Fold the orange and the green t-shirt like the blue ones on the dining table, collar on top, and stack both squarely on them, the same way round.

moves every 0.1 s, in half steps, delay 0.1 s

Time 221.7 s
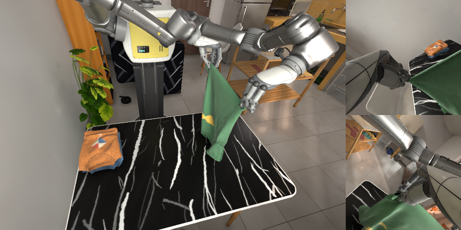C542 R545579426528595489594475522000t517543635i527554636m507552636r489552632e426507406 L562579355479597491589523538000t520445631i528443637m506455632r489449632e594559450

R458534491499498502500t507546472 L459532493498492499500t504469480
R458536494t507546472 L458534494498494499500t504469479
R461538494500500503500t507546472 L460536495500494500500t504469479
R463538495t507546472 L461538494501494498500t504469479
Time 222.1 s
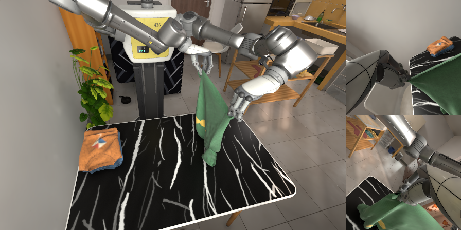C542 R537587423527596488594476523000t517543635i527554636m507552636r489552632e419514401 L554587353481598490587522544000t520445631i528443637m506455632r489449632e594564450

R462538492t507546472e473530488 L462538492501494498500t504469479
R461538494499500502500t507546472e473530488 L461536494498494499500t504469479e492516491
R461538494t507546472 L461536494498494499500t504469479
R461536494t507546472 L461534494t504469479
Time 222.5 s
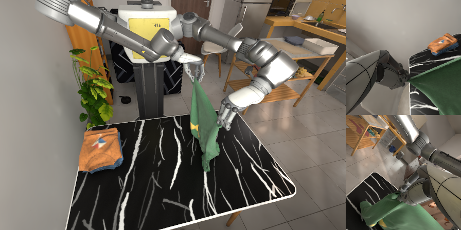C542 R528597421526596488595478523000t517543635i527554636m507552636r489552632e413521398 L545597351482598490585520548000t520445631i528443637m506455632r489449632e593569449

R461538494500500503500t507546472 L461538494501496498500t504469479
R462538492t507546472 L461538494501494498500t504469479
R464538494t507546472 L461536494498494499500t504469479
R463536495499500502500t507546472 L461536494498494499500t504469479
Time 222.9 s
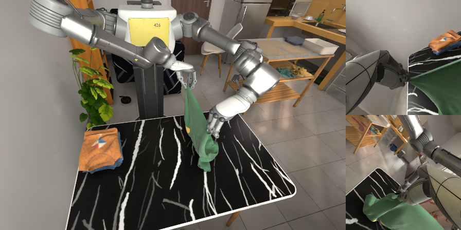C542 R520605419524596488595479523000t517543635i527554636m507552636r489552632e406529396 L537605349483598490584519552000t520445631i528443637m506455632r489449632e591573448

R461536494t507546472 L462536492500494497500t504469479
R461538494t507546472 L462536492501494498500t504469479
R462538492500500503500t507546472 L461536494501494498500t504469479
R464538494t507546472 L461536494500494497500t504469479
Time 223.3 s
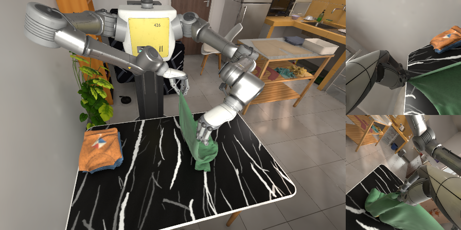C542 R512614418524596487595479523000t517543635i527554636m507552636r489552632e398538394 L529614347485598490581518555000t520445631i528443637m506455632r489449632e587577446

R464538494t507546472 L461536494498494499500t504469479
R462538492t507546472 L464536494498494499500t504469479e479516485
R464536494499500502500t507546472 L463538495501494498500t504469479
R463538495t507546472 L464536494501494498500t504469479
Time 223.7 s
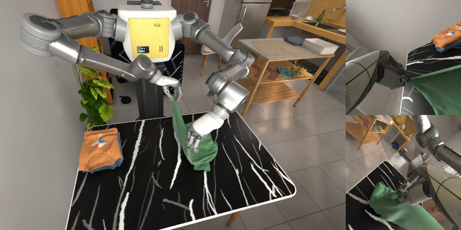C542 R504622416523597488595480523000t517543635i527554636m507552636r489552632e391545394 L521622345487599490579517559000t520445631i528443637m506455632r489449632e584581444

R463538495t507546472 L464536494498494499500t504469479
R462538492t507546472 L464538494498494499500t504469479
R465538492500500503500t507546472 L461538494500494497500t504469479
R464538494t507546472 L464538494501494498500t504469479
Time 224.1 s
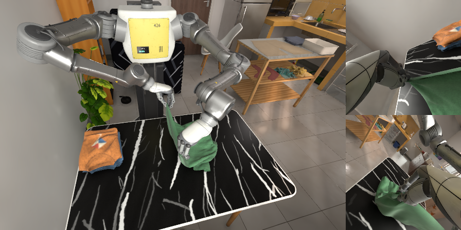C542 R496631414522597487596481523000t517543635i527554636m507552636r489552632e383552396 L513631343488599490577515562000t520445631i528443637m506455632r489449632e579585441

R464538494t507546472 L464538494500494500500t504469479m499506496
R464538494499500502500t507546472 L464536494498494499500t504469479
R465538495t507546472 L463536495500494497500t504469479
R465538495t507546472 L464538494t504469479
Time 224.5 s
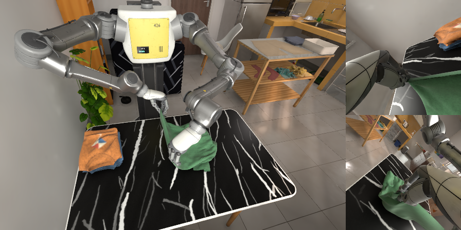C542 R488640412521597487596482523000t517543635i527554636m507552636r489552632e376558398 L505639341490599491574514566000t520445630i528443637m506455632r489449632e572590439

R464538494t507546472 L467538493500494500500t504469479
R464538494499500502500t507546472 L465538495501494498500t504469479
R465538495t507546472 L463536495500494497500t504469479
R467538493500500503500t507546472 L464536494498494499500t504469479
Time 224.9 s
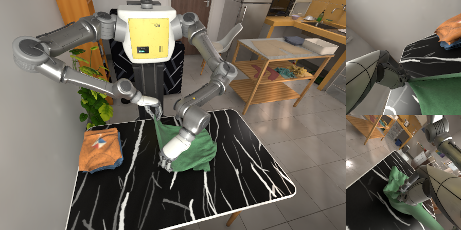C542 R481648410520597487596483523000t517543635i527554636m507552636r489552632e370564401 L498648339491599492571512569000t520445630i528443637m506455632r489449632e565595436

R467538493t507546472 L465538495500494500500t504469479
R465538495t507546472 L467536493501494498500t504469479
R464538494499500502500t507546472 L464536494500494497500t504469479
R464536494t507546472 L464536494498494499500t504469479
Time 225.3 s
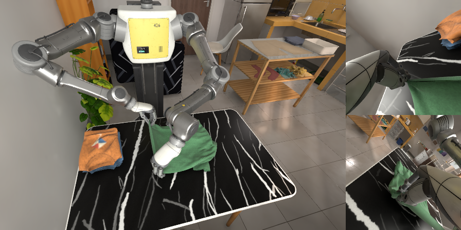C542 R473657408519597487596484523000t517543635i527554636m507552636r489552632e364569404 L490657338492599492568511572000t520445630i528443637m506455632r489449632e556600435

R464534494t507546472 L463534495498494499500t504469479
R462534492500502503500t507546472 L461532494500494500500t504469479
R459532493t507546472 L459532493501494498500t504469479
R459530493499500502500t507546472 L459530493500494497500t504469479
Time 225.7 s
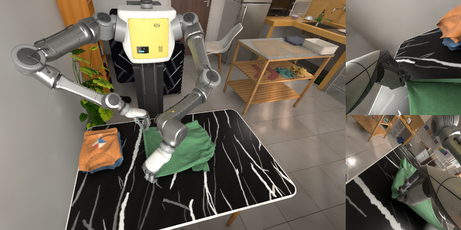C542 R464665406518597487596485523000t517543635i527554636m507552636r489552632e358573408 L481665336493599492565510575000t520445630i528443637m506455632r489449632e545603433

R459530493t507546472 L459528493498494499500t504469479
R467526493t507546472 L465524495t504469479
R483514499t507546472 L483512499498498499500t504469479
R496502502t507546472 Lt504469479
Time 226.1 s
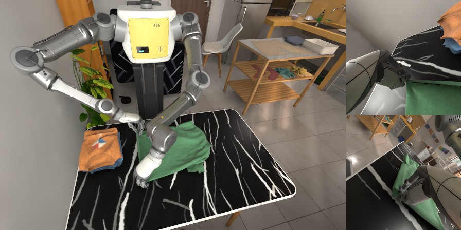C542 R456672404518597486596485523000t517543635i527554636m507552636r489552632e353576412 L473672334494600493563509577000t520445630i528443637m506455631r489449632e533605432

Rt507546472 Lt504469479
Rt507546472 Lt504469479
Rt507546472 Lt504469479
Rt507546472 Lt504469479
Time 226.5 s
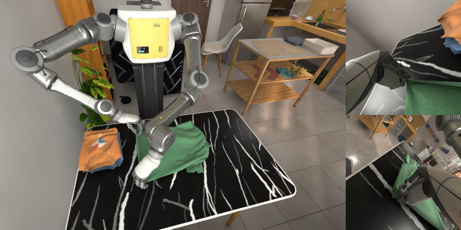C542 R455672404518597486596486523000t517543635i527554636m507552636r489552632e353576412 L472672333495600493562509578000t520445630i528443637m506455631r489449632e532605432

R504498501t507546472 L503498503t504469479
Rt507546472 Lt504469479
Rt507546472 Lt504469479
Rt507546472 Lt504469479
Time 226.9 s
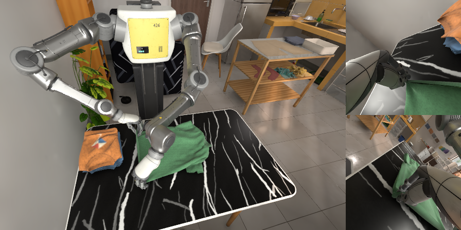C542 R456672404518597486596486523000t517543635i527554636m507552636r489552632e353576412 L472672333495600492562509578000t520445630i528443637m506455631r489449632e532605432

Rt507546472 L502496504t504469479
Rt507546472 Lt504469479
Rt507546472 Lt504469479
Rt507546472 Lt504469479
R500500503t507546472 L500500503t504469479
R497504500t507546472 L497504503502500501500t504469479
R496506499t507546472 L496506502t504469479
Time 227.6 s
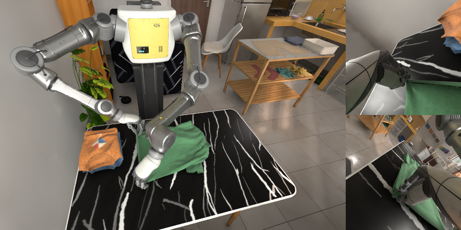C542 R456672404518597486596486523000t517543635i527554636m507552636r489552632e353576412 L473672333495600492562509578000t520445630i528443637m506455631r489449632e532605432

R494506501t507546472 L496506502t504469479
R496504502500500503500t507546472 L496504505t504469479
Rt507546472 Lt504469479
Rt507546472 Lt504469479
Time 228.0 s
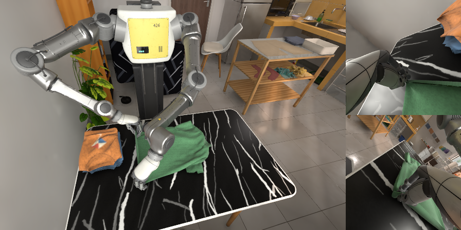C542 R454674404517598486596486523000t517543635i527554636m507552636r489552632e353577412 L471674333495600493562509578000t520445630i528443637m506455631r489449632e530605432

Rt507546472 L503498503t504469479
Rt507546472 Lt504469479
Rt507546472 Lt504469479
Rt507546472 Lt504469480i490527487
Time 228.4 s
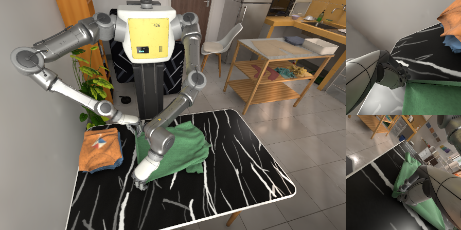C542 R454674404517598486596487523000t517543635i527554636m507552636r489552632e353576412 L472674333495600493562509578000t520445630i528443637m506455631r489449632e530606432

Rt505540477i492477488m499490493r500502500 L502496504502500501500t503475484i490525488m499503498r500498500
Rt502519491i497497498m500502497r500509500 Lt499495496i495510495m500490502r500491500
Rt499494498i499513500m500514500r500517500 Lt496519503i497492499m501481503r500479502
Rt498486500i500516500m499514500r500513500 Lt495526504i497486499m500477505r500486500
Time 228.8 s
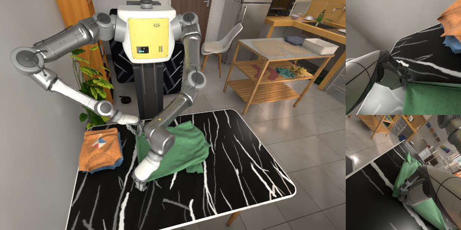C542 R454674404517598486596487523000t518545634i526558636m507556635r489558631e353576412 L472674333494600494562508578000t520445630i528441637m505453630r489442632e529605432

Rt497482501i499515498m499516500r500510500 Lt494531505m502478505r500491499
Rt498489501i499507499m500509500r500506500 Lt494536507m502472508r500496499
Rt499497501i499501500m500503501 Lt496523504i499498500m502479505
Lt500501501m500496501
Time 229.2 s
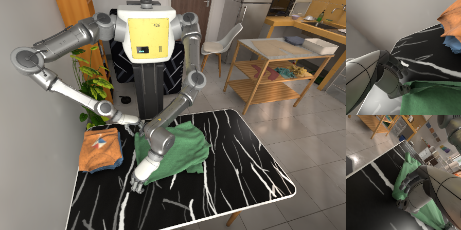C542 R454674404517598486596487523029t515528634i525573635m506573635r489571631e353576412 L472674333494600494562508578032t514476634i526429636m507427635r489428632e529605432

Rt500501500m500499500 Lt501493500m499504500
hold
hold
Lt500498500
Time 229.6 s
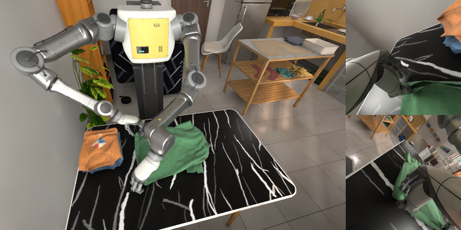C542 R454674404517598486596487523027t515529634i525572636m506572635r489572631e353576412 L472674333494600494562508578027t515472635i525428636m506428636r489428632e529605432

hold
hold
hold
hold
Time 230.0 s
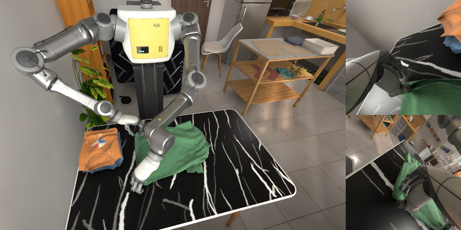C542 R454674404517598486596487523027t515529634i525572636m506572635r489572631e353576412 L472674333494600494562508578026t515470635i525428636m506428636r489428632e529605432

hold
hold
hold
hold
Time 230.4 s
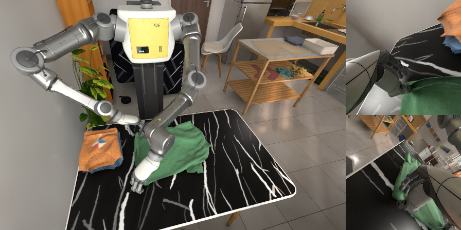C542 R454674404517598486596487523027t515529634i525572636m506572635r489572631e353576412 L472674333494600494562508578026t515470635i525428636m506428636r489428632e529605432

hold
R499474502 L499470504e511484493
R494448501498502499500 L499444504
R496442502 L505436507
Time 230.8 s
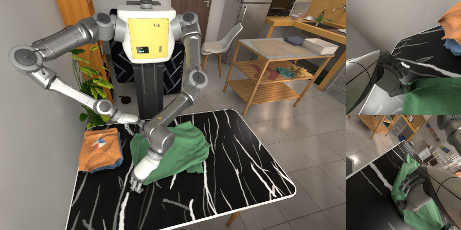C542 R454670403517598486596486523027t515529634i525572636m506572635r489572631e353574412 L471670333494600494562508578026t515470635i525428636m506428636r489428632e531604431

R499448504501502498500 L514442511500502500500
R503460505503506500500 L530452517500504500500
R505470507504510501500 L545464521500506500500
R506476508504510501500 L553468523502506501500
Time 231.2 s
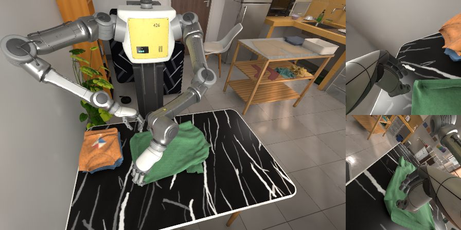C542 R453661404517597486597486520027t515529634i525572636m506572635r489572631e350566413 L474660335495600494563508577026t515470635i525428636m506428636r489428632e541601431

R506476508504510501500 L555468524502506501500
R505476507503510500500 L554468526502506501500
R505474507503510500500 L552468525500506500500
R506476508504510501500 L553468523500506500500e552478512
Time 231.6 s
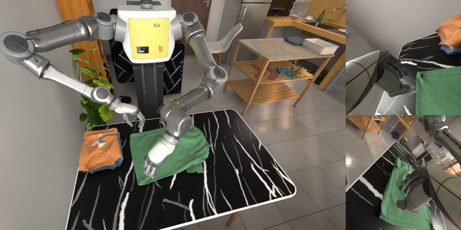C542 R455655405516598488598485511027t515529634i525572636m506572635r489572631e349564413 L487653340494600494567509574026t515470635i525428636m506428636r489428632e555599434

R508476509504510501500 L553468523502506501500
R508476506503510500500e503484497 L555468524502506501500
R505476507503510500500e503484497 L555470524502506501500
R505478507504510501500e501490496 L555472524502506501500
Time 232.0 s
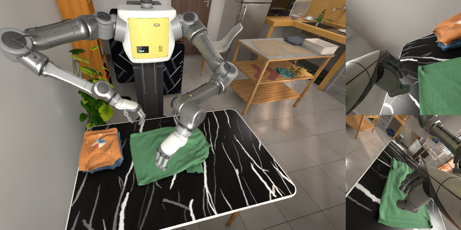C542 R456650406515598490599485503027t515529634i525572636m506572635r489572631e349561414 L498646344494600493570509571026t515470635i525428636m506428636r489428632e567595438

R508482506504510501500 L555478524503506500500
R509486505502508501500 L558486524501508498500
R505492504502508501500 L561496524500510500500
R505492504502508501500 L561500527502510501500
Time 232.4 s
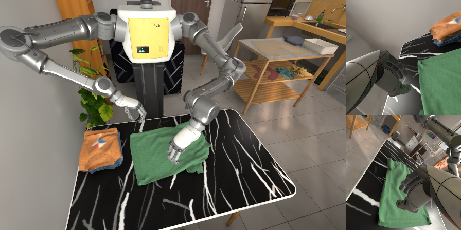C542 R457647407514599491599486496027t515529634i525572636m506572635r489572631e349559414 L509642349494600494573509568026t515470635i525428636m506428636r489428632e577592443

R507494504502508501500 L561498527502508501500
R507494504500508500500 L559498525500508500500
R505494504500510500500 L561500524500508500500
R505494504502510501500 L561498524502508501500
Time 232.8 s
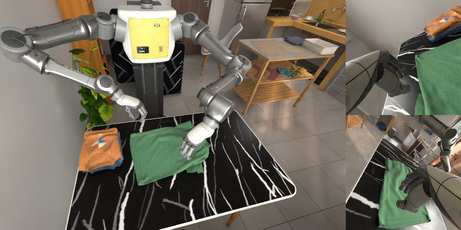C542 R458646407512599491599487489027t515529634i525572636m506572635r489572631e349560414 L524643354493600494578509562026t515470635i525428636m506428636r489428632e586590449

R507492504503508500500 L559496525503508500500
R506492502503508500500 L559498525501508498500
R505494504502508501500 L559500525500510500500
R505494504500508500500 L561498527500510500500e522488521
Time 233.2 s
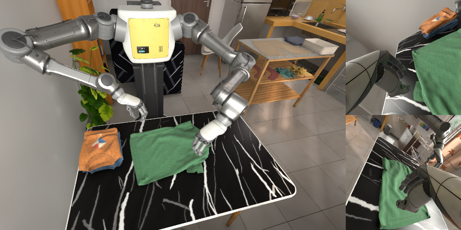C542 R459645408511599493598487482027t515529634i525572636m506572635r489572631e349561413 L537642359493600495582509557026t515470635i525428636m506428636r489428632e592589455

R506494502500508500500 L561498524502508501500
R506494505502508501500 L559498525502508501500
R505494504502508501500 L559500525501508498500
R506492502502508501500 L561498524501508498500
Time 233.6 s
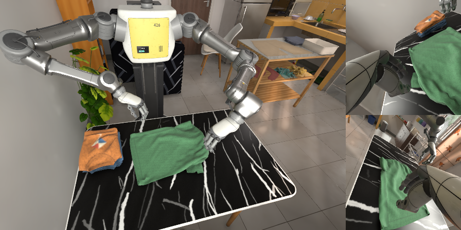C542 R460644408510599493596488476027t515529634i525572636m506572635r489572631e350562413 L550643364492600496585509552026t515470635i525428636m506428636r489428632e598587461

R506494502502508501500 L559498525500508500500
R505494504503508500500 L557498526500510500500
R505494504503508500500 L559498525501510498500
R503494503500508500500 L558496524503508500500
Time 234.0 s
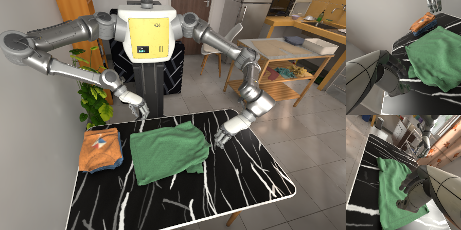C542 R462643408510599494595489470027t515529634i525572636m506572635r489572631e351563412 L563643369492600496589509545026t515470635i525428636m506428636r489428632e602586466

R505494504500508500500 L559498525502508501500e508492509
R505494504502510501500 L559498525500508500500e508490506
R506492502502510501500 L559498525501508498500e505492504
R506492502502508501500 L559498525501508498500e503494503
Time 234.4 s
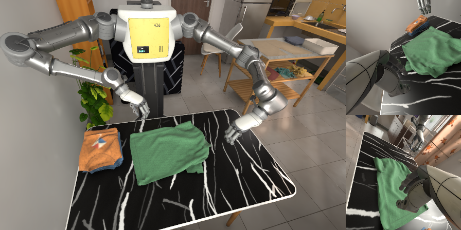C542 R463642409509599495592490463027t515529634i525572636m506572635r489572631e352564411 L576642374492600497591509540026t515470635i525428636m506428636r489428632e604584469

R503494503502508501500 L558498524500508500500e503496500
R503494503503508500500 L558498524500508500500
R505494504501508498500 L553498523501508498500
R503496503500504500500 L531498515501506498500
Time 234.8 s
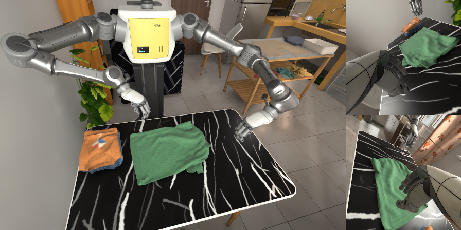C542 R464641409508600496590491458027t515529634i525572636m506572635r489572631e353564410 L588643379491600497593509535026t515470635i525428636m506428636r489428632e606583471

R499498502
L499498502
hold
hold
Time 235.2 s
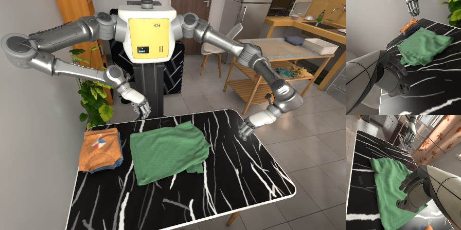C542 R464640409508600496590491457027t515529634i525572636m506572635r489572631e354565410 L592643381492600498594509532026t515470635i525428636m506428636r489428632e606583471

hold
hold
L497498500
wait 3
R519502502502508504500t499497500i500503500m500504500r500504500 L479502491
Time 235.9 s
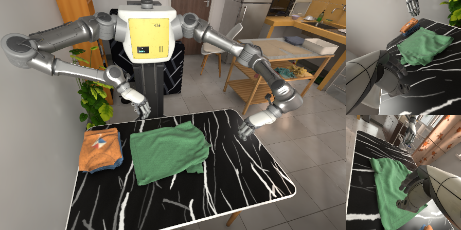C542 R464640409508600496590491457027t515529634i525572636m506572635r489572631e354565410 L592643380492600498594508533026t515470635i525428636m506428636r489428632e606583471

R540506502506514508500t499494500i500507500m500507500r500507500e564504459 L460506480
R550508499508516509500i500506500e575504456 L452510474500502497500
R551506501506516508500e577504460 L453510475501502496500
R549504504506516508500e578508465 L452508476
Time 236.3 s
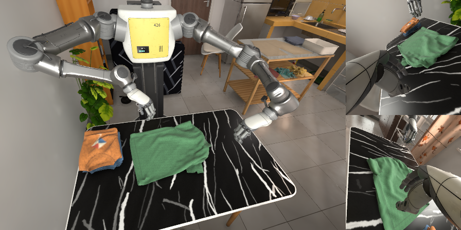C542 R471642409503600500586497449038t514524634i525578636m507578635r488578632e364566404 L585644376493600498594508532026t515470635i525428636m506428636r489428632e603584468

R547504502506516508500t500499500e574506470 L452506476500502497500
R547506502506516508500e576506474 L451508475500502497500
R547506500505516509500e579502477 L453508475500502497500
R548506501506516508500e578504481 L453508475500502497500
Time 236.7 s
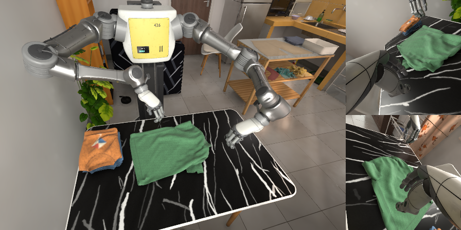C542 R481643409497600505579505439040t514523634i525579636m507579635r488579632e380567397 L575647371495600499595505531026t515470635i525428636m506428636r489428632e599586462

R548506501506516508500e572504484 L452508476500502497500
R547506500506516508500e573498487 L452508476
R546504501506516508500 L452506476500502497500
R547504502506516508500 L452508476
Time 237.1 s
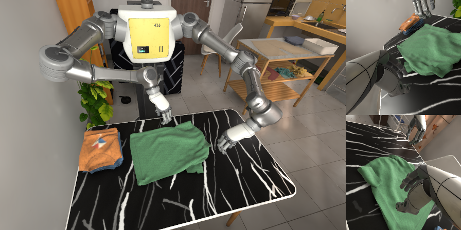C542 R492645409492599512570514430040t514523634i525579636m507579635r488579632e396567393 L565649365496600500595504530026t515470635i525428636m506428636r489428632e594587456

R547506502506516508500 L452510476500502497500
R547506500505516507500 L452508476500502497500
R547506500505516507500 L453506475498500496500
R543512507506518508500 L458512479500500497500
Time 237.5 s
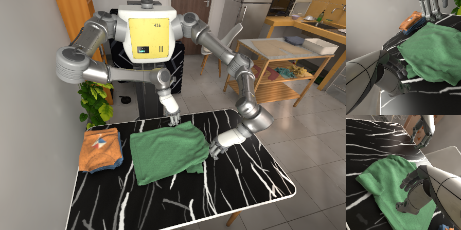C542 R503647409487597518560522423040t514523634i525579636m507579635r488579632e411568392 L556652359498600500596502528026t515470635i525428636m506428636r489428632e587589449

R541518513509518508500 L463518485500502497500
R541522516511518506500e555516509 L469520490
R540524517512518505500e555520512 L471520492498502499500
R540524520512518505500e551524513 L471522494500504500500
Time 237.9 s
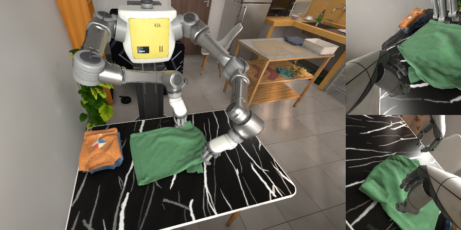C542 R512651411485595527547531418040t514523634i525579636m507579635r488579632e424571394 L548656355500600500596500527026t515470635i525428636m506428636r489428632e580591444

R538526520512520505500e547528515 L471522494
R538526520512520505500e546528517 L472522493498502499500
R538526520512520505500 L471524492498504499500
R538526520512518505500 L472524493
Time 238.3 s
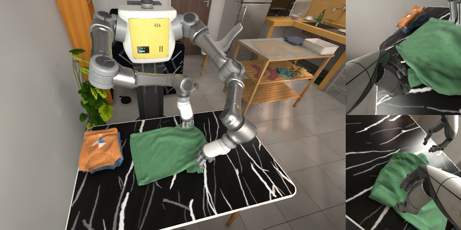C542 R521657415486591539534541415040t514523634i525579636m507579635r488579632e435576397 L542661353500600500597500525026t515470635i525428636m506428636r489428632e574593441

R536526519512518505500 L474524494500502500500
R526534516507514504500 L480528496
R514542509503508500500 L487534500
R505546504 L493540502
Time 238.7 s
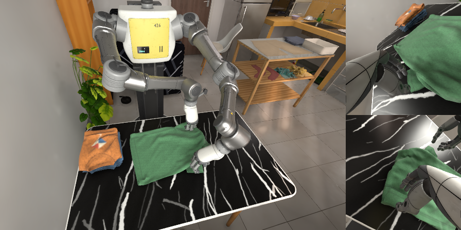C542 R529664419487587548521550416040t514523634i525579636m507579635r488579631e444582401 L537667351499600500597500523026t515470635i525428636m506428636r489428632e567595438

R499546502500500500500 L495540503
R497528500 L497524503
hold
hold
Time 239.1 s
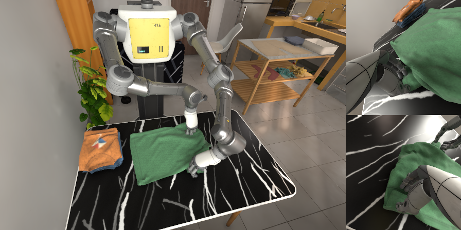C542 R530672420488586549520551416040t514523634i525579636m507579635r488579631e446588404 L536675351499600501597501523025t515470635i525428636m506428636r489428632e561598436

R497498503
L496496505
hold
R497498500
